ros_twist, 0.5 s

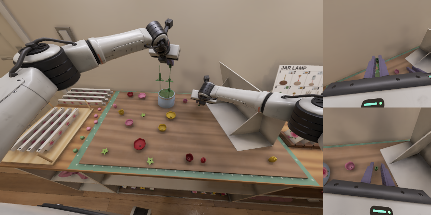R 735 -165 45, 63 -14 -77, -21 -98 0, 27. L 767 54 279, 75 -16 -64, -20 -98 0, 12. Base. Camera 151 12 520, 71 11 -69, 15 -99 0

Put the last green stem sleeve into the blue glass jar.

right_twist: {linear: {x: 0.001, y: 0.001, z: -0.016}, angular: {x: 0.00, y: 0.00, z: 0.00}}
right_gripper: {position: 0.027}
left_twist: {linear: {x: 0.000, y: 0.000, z: -0.008}, angular: {x: 0.00, y: 0.00, z: 0.00}}
left_gripper: {position: 0.007}
cmd_vel: {linear: {x: 0.000, y: 0.000}, angular: {z: 0.000}}
